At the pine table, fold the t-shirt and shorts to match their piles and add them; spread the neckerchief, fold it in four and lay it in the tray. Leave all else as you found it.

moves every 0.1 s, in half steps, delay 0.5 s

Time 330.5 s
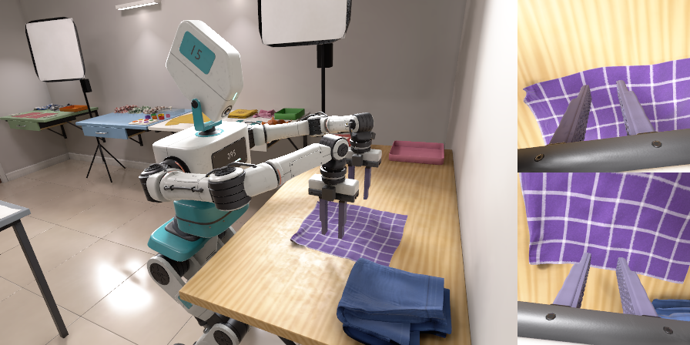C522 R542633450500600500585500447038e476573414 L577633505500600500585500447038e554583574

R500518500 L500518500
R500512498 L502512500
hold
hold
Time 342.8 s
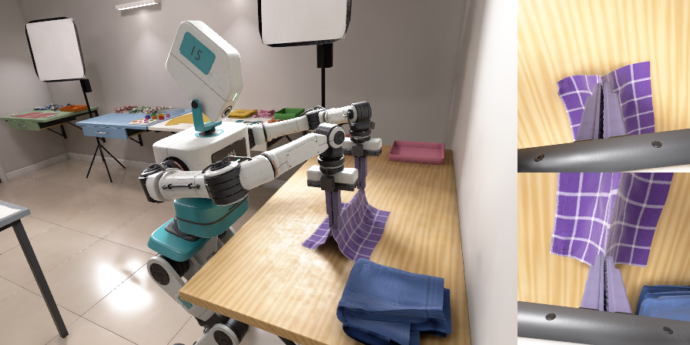C522 R543623447506600496585493447002e475568414 L580622505506600497585494447002e553576576

R555480467488498479500 L550480470488498481500
R555484466488498481500 L550484469490498481500
R553488465490498481500 L551486467490498481500
R555490466490498481500 L553490467490498481500
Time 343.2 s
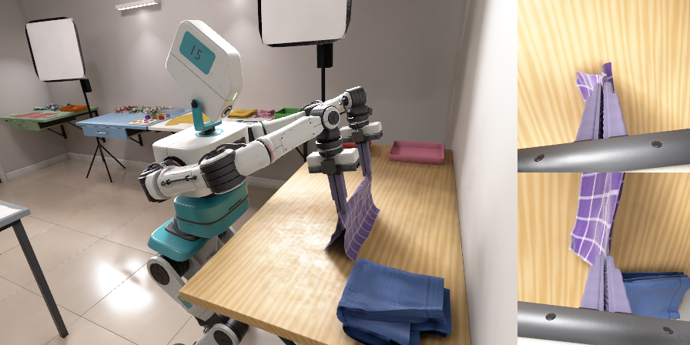C522 R550609444521597488583476450002e473560415 L586609502521597487583475450002e552571578

R555492466490498483500 L552492469490498483500
R555494467490498483500 L552494469490500483500
R555498467490500481500 L552498469490500481500
R555504467488500479500 L552504469490498479500
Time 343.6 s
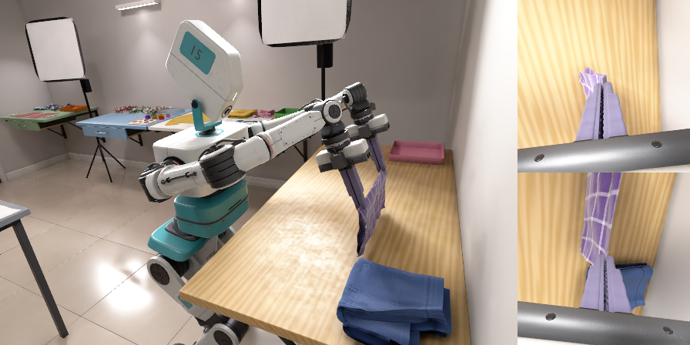C522 R562605436535591479579460454002e474560416 L597604496535591480579459454002e552570576

R549518472488498479500 L548520472490498481500
R537532480491500484500 L537534480490500483500
R509540496496500491500 L511538496493500488500
R481538512497500495500 L481538512
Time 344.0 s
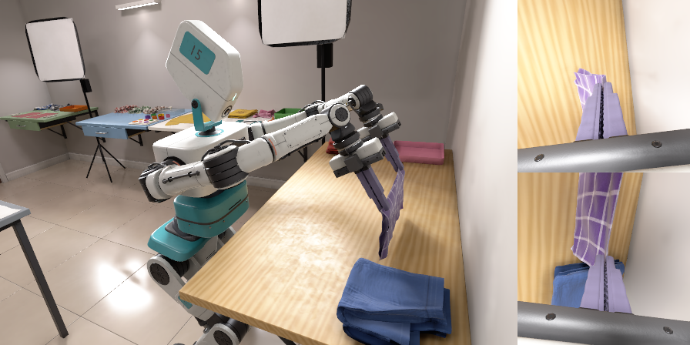C522 R575603429547584473573446458002e476562418 L609603488547584473573446458002e553572572

R461530520 L461530520
R453524524 L453524526
R451520528 L451522528
R451520528 L452522528
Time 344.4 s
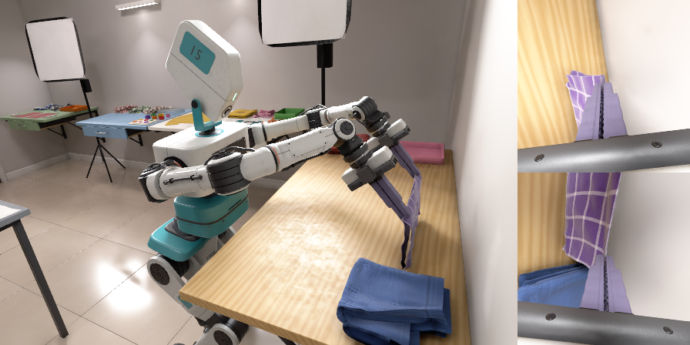C522 R584608424557576468566435463002e476566416 L618608483557575468566434463002e554577574

R451522526 L452524528
R451526526501500502500e485496486 L452524528
R453526526 L452526528501500502500
R452526528501500502500 L453526526
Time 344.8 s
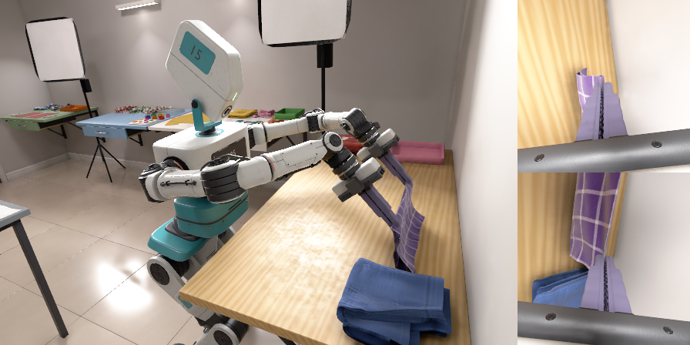C522 R575615428558574467565433463002e472567410 L609614488559574467565433464002e553581583

R451528526 L453526526501500502500
R453526526501500502500 L451526526503500503500
R453526526501500504500 L452526528
R453526526501500504500 L453526526501500504500
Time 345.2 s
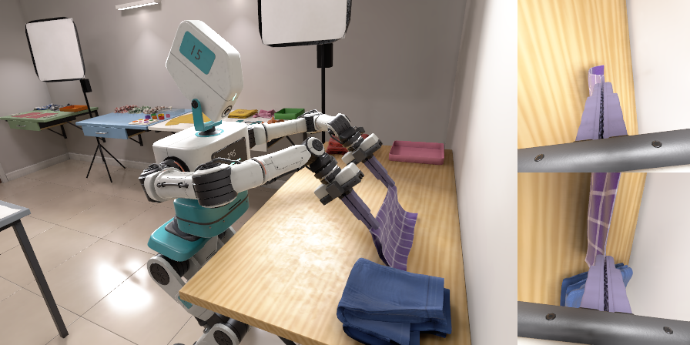C522 R565620434558575467565433463002e468567407 L598619494558574467565433464002e551583591

R452526528501500504500 L453528526501500504500
R452528528503500505500 L453528526503500505500
R453528526503500505500 L453528526503500505500
R453530526503500505500 L452530528503500505500e491498522
